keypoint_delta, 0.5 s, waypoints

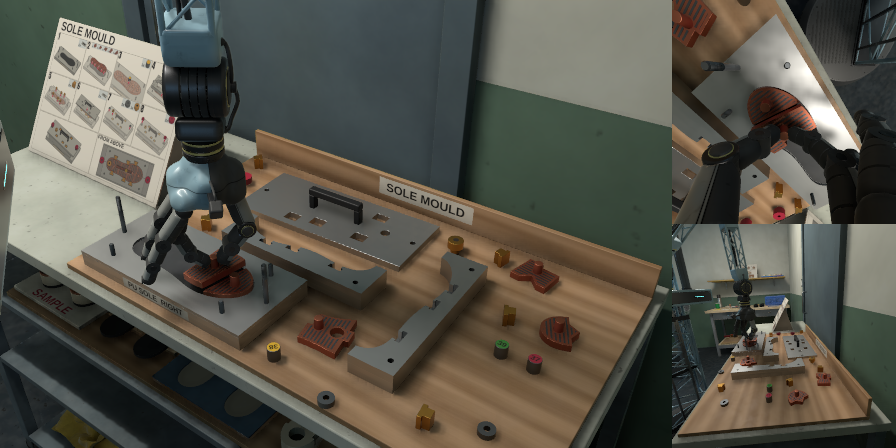R -194 640 890, -3 100 1, -97 -2 -25, 7, tips 0 -16 175, 30 99 175, 0 14 177, -30 99 175. Base. Camera 729, 0 55 84, 100 0 0

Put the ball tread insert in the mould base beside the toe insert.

R500513500494499498508499501t500522490i500500500m500467482r500500500 B500500500
